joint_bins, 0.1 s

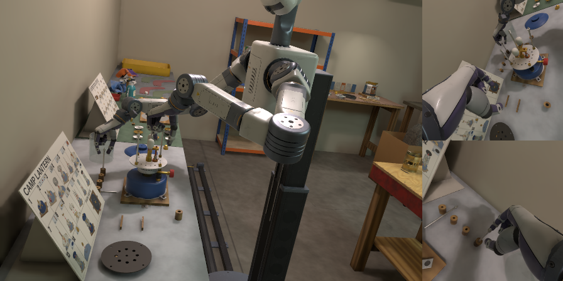R joints 36 23 -39 73 43 -50 11, 657 -131 927, 0 22 -98, 95 30 6, 10, tips 15 29 124, 15 66 126, 7 43 74, -10 40 66, -21 39 60. L joints 46 69 -47 128 74 -63 8, 446 216 1132, 0 0 -100, -70 71 0, 28, tips 15 -17 124, 15 -76 126, 6 -43 74, -10 -40 66, -21 -40 59. Torso joints 862. Base. Camera 513 1325 1538, -19 -92 -33, -98 14 15

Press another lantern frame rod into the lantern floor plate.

128 127 128 127 127 129 128 29 128 128 128 128 128 128 128 128 128 128 128 128 128 128 128 128 128 128 128 128 128 128 73 128 128 128 128 128 128 128 128 128 128 128 128 128 128 128 128 128 128 128
